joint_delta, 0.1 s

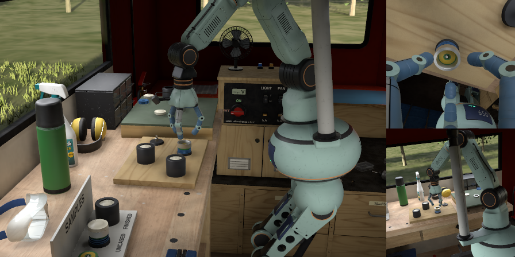R joints -35 20 108 -6 46 139, 366 266 96, 0 0 -100, -16 -99 0, 53, tips 0 -35 146, 30 17 146, -30 17 146. Torso joints 275. Base. Camera 184 1693 609, 10 -94 -33, -99 -11 0

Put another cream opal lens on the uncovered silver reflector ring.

R542466492510540449501t500500500i500500500m500500500 B500500500
